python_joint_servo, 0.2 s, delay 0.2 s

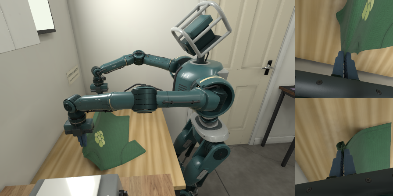R joints 104 21 -124 52 -61 77 -66, 615 -224 953, 0 -1 -100, -100 0 0, 4. L joints 104 21 -122 53 -62 77 -64, 616 216 953, 1 -2 -100, -100 -2 -1, 4. Torso joints 383. Base. Camera 360 803 1458, -6 -90 -44, -100 7 -2
right.servo_j([1.823, 0.361, -2.173, 0.906, -1.067, 1.346, -1.156])
right.gripper.move(0.004)
left.servo_j([1.810, 0.373, -2.128, 0.919, -1.090, 1.338, -1.124])
left.gripper.move(0.004)
torso.move(0.383)
base.move(0.000, 0.000, 0.000)

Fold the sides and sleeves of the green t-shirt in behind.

right.servo_j([1.814, 0.361, -2.174, 0.906, -1.070, 1.337, -1.156])
right.gripper.move(0.000)
left.servo_j([1.803, 0.373, -2.135, 0.920, -1.089, 1.326, -1.125])
left.gripper.move(0.001)
torso.move(0.419)
